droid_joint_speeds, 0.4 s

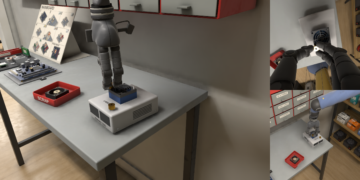R joints -29 129 13 115 -56 21 -87, 639 -526 876, 1 1 -100, -73 -69 -1, 6, tips 0 -15 176, 15 14 178, -15 13 177. Torso joints 537. Base. Camera 96 -845 1140, 83 36 -43, 38 -92 -5

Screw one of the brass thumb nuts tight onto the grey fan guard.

[-0.05, -0.13, 0.15, -0.03, -0.16, -0.03, 1.82, 1.00, 0.000, 0.000, 0.000, 0.000, 0.000, 0.000, 0.000, 0.000, 0.000, 0.000, 0.000, 0.000, 0.000]
